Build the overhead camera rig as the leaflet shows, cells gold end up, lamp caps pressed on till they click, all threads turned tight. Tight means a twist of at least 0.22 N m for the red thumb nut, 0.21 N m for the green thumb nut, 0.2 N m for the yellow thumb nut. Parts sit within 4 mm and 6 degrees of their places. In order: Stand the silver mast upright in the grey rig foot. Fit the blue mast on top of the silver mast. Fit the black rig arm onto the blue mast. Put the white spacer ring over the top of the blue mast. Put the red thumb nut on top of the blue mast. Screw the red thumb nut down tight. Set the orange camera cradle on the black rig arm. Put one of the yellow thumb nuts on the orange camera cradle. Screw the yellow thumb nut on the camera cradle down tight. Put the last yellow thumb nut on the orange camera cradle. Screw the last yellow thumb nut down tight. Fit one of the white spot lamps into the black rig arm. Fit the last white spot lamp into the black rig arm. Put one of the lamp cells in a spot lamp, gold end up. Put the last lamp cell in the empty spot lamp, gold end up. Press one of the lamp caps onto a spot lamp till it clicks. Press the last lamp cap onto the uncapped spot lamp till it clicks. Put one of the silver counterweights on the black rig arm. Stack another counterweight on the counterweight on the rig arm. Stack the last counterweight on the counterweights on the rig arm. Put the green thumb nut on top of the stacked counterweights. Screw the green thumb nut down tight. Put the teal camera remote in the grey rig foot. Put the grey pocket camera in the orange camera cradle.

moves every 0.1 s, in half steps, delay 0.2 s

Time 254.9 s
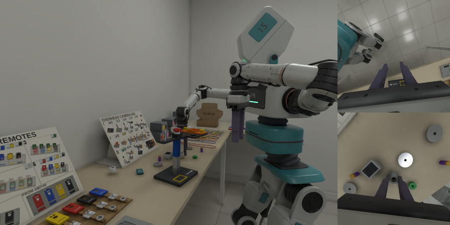C507 R519606545500600500597500525030e559510602 L566554440501600500440500420045e598500373

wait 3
R500478500
R500452500 L502500501499500502500
R500426500
R502408501
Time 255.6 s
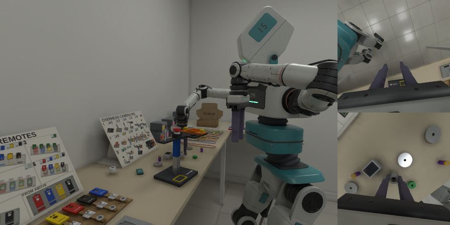C507 R519601545500600500597500525030e560508603 L566554440500600500440500420045e598500373

R502398499
R504400499e513456504
R518408495500498500500e517454505
R537416488500496500500
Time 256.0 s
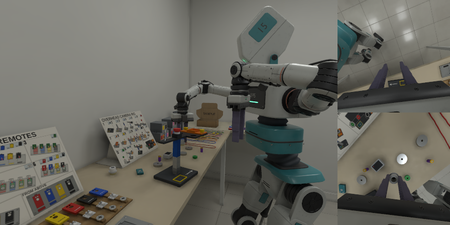C507 R520582545500600500597500525030e562502605 L566554440500600500440500420045e598500373

R560436481500496500500
R578456476501496498500
R590476473501494498500
R597494471
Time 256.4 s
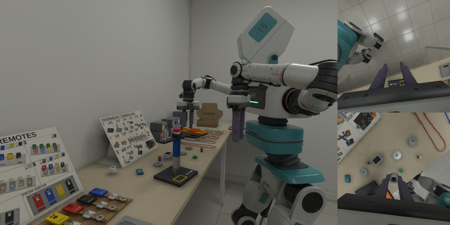C507 R530566542499600500596501528030e566493607 L566554440500600500440500420045e598500373

R597508469498496499500
R595518470498494499500e501490496
R586536472499494498500e491494487
R576554477499496498500
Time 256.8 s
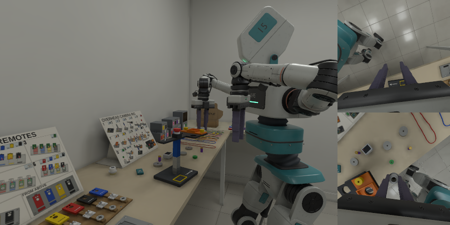C507 R551565535498600500595502531030e569490608 L566554440500600500440500420045e598500373

R553564485499496498500
R530564490 L499500502
R514548496
R502526499
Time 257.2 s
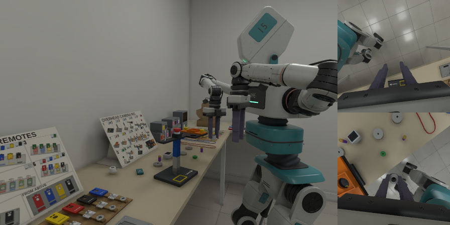C507 R565577531499600500594501534030e565491605 L566554440500600500440500420045e598500373

R501510498
hold
hold
hold
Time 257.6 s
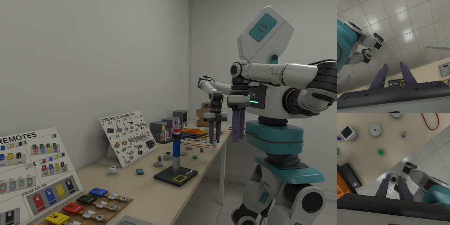C507 R566582530499600499594501534030e563494603 L566554440500600500440500420045e598500373

B504500497
B515500487
R498500501 B529499474
B543499463
B552498455
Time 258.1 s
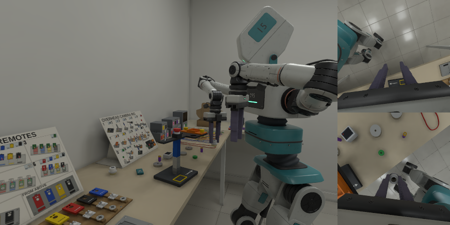C507 R564582531499600499594501533030e562494604 L563554441499600500439499421045e594500374

B556498452
L499500502 B554498453
B547498459
B536498468
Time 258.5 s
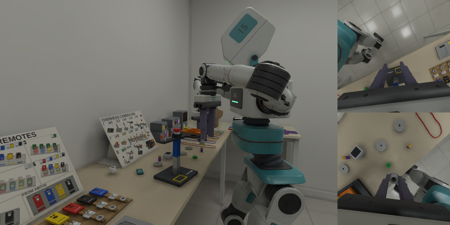C507 R544582542499600499598501519030e553494616 L530554453500600500428500431045e546500383

B522499481
B507500493
L503498497502500501500
L503498497
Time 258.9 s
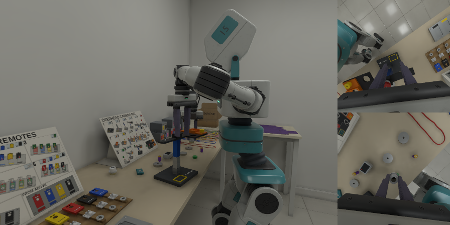C507 R534582550500600499599500510030e550494621 L512554462500600500422500437045e527499390

hold
hold
hold
hold
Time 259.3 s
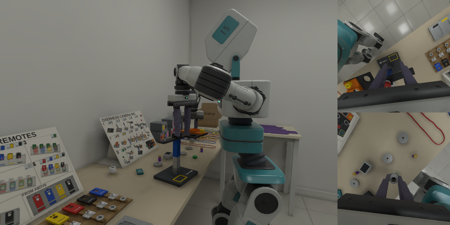C507 R535582550499600500599501510030e550494621 L513554462500600500422500437045e528500389

R500478500 L495478503500498500507
R499452498500498500500 L486458506502496501500
R499426489500494500500 L462452514501492502500
R500410479500490500500 L437458521503486503500
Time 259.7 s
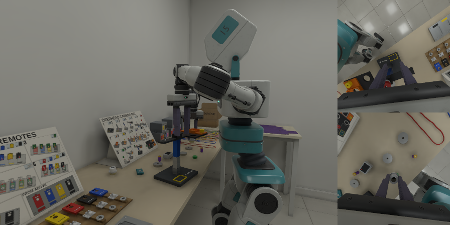C507 R535580550499600500599501510030e551493621 L513552462500600500423500437045e528499390

R496408465500488500500 L414476528505480506500
R494414450498486499500 L402496533505478506500e470490537
R494428431498486499500 L398512534505476506500e469494539
R494444417498488501500 L398518534506476508500e469500541
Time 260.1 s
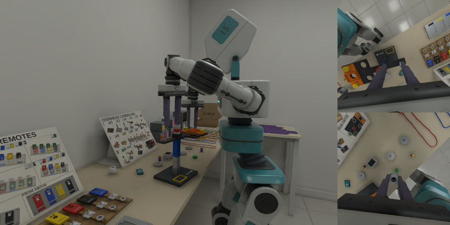C507 R534562545498600499599502517030e552485618 L500544467498600503429500429052e523496395

R493464406499488502500 L398526534505478510500
R491480399498488501500e459470408 L400530532503478509500
R490492397498488501500 L400532532503476509500
R492500397498488501500 L400534532505476510500
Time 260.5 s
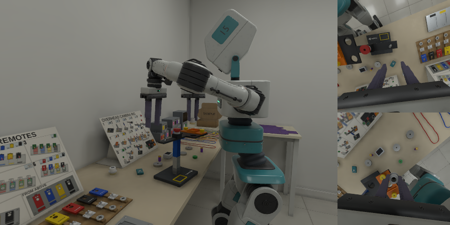C507 R533549528498600499596502527030e544476603 L478547474493600506443501418052e516496405

R493508400496488501500 L402538533505476510500
R491514405496488501500 L403542531503476509500
R493526433498492501500 L405548530503478509500
R495534461 L412556528502480509500
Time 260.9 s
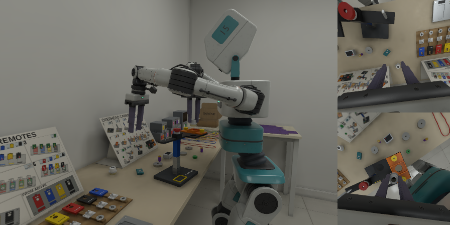C507 R531548505498600498593503536030e536473581 L456554481487599507459500409052e509499417

R497528482 L433566521502486507500
R497518497 L454576515501494504500
R500510500 L468588509501498504500
L477598508
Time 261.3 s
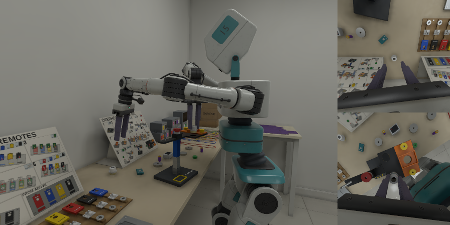C507 R530555494498600497592503539030e533475571 L437568488482598506473500404052e503507432

L480594504
L482580505
L489552503
L495528503
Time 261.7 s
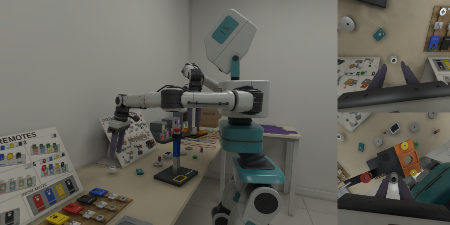C507 R530555494498600497592504539030e533476571 L432589489480598506473500404052e502517437

hold
hold
hold
hold
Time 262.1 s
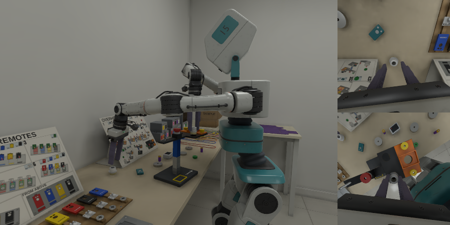C507 R530555494498600497592503539030e533476571 L431594490480598506473500404052e501519438

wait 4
L502500499
hold
hold
hold
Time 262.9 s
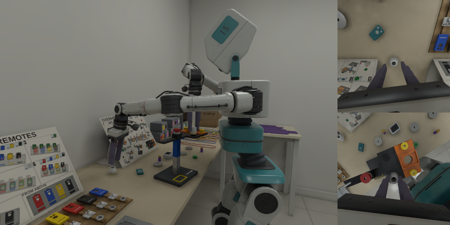C507 R530555494498600497592503539030e533476571 L431594489480598506473500404052e501519438

R500502500
R500504500
R500508500
R500510500
R500512500
R501512498
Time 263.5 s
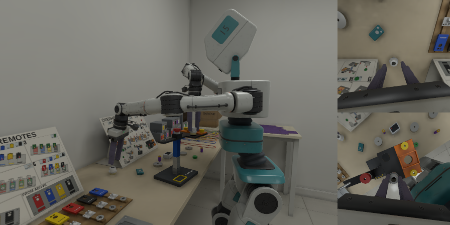C507 R530556494498600497592503539030e533476571 L431594489480598506473500404052e502519437

R501510498
R500510500
R500510500
R500510500
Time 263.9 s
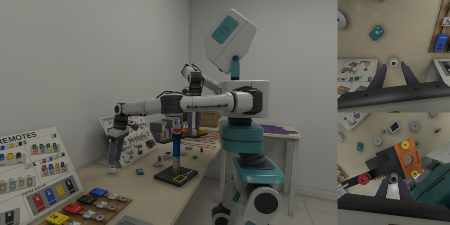C507 R530559494498600497592503539030e532477570 L431594489480598506473500404052e502519437

R500508500
hold
hold
R498500499500500500510 L493522502
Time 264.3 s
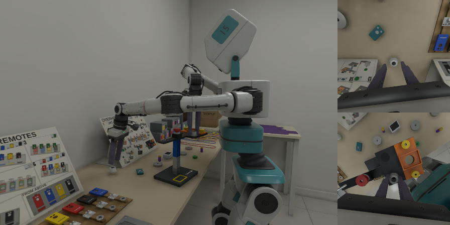C507 R530561494498600497592503539030e531478570 L431594489480598506473500404052e502519437

L489542503
L489548503
L491542503500500500460
L495528503500498500460
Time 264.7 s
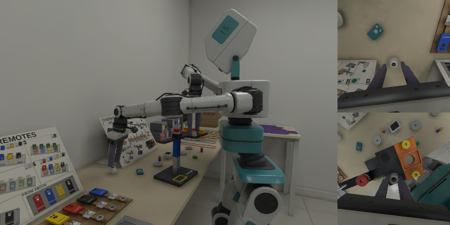C507 R530561494498600497592503539030e531478570 L430599490480598506473500404052e501522440

L498514501500500500460
L498504499
hold
hold
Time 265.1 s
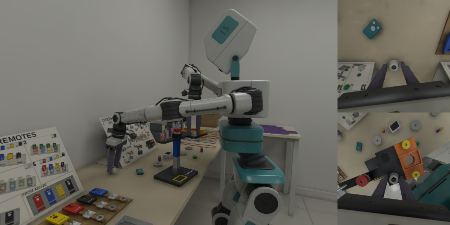C507 R530561494498600497592503539040e531478570 L428605490480598506473500404052e502525443

hold
hold
L500500500500500500460
L500500500500500500490
L500500500500500500490
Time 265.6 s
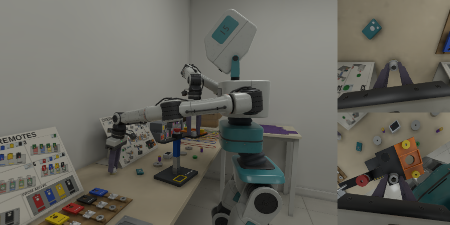C507 R530561494498600497592503539040e531478570 L428605490480598506473500404030e502525443

L500500500500498500490
hold
hold
R500480500 L504478499
R501460502500500500496 L509452497
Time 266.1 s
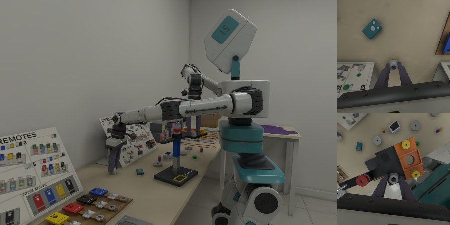C507 R530561494498600497592503539040e531478570 L428605490480598506474500403029e502525443

R506460521500496500500 L514428496
R511470541499492498500e508494521 L524418497500502500500e502448467
R517482568495484496500e513508581 L541418502498506499500
R525494589492474493500e518524612 L560426508498512499500
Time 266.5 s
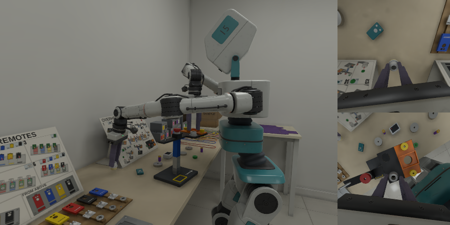C507 R531554497498600497591503541039e534475575 L431594490480598506474500404029e502517437

R527504598490468491500 L575436514499518498500
R527508596492466491500 L585442517499520498500
R529512597492466491500 L590450519499522498500
R529514599493466489500 L592454520499522498500
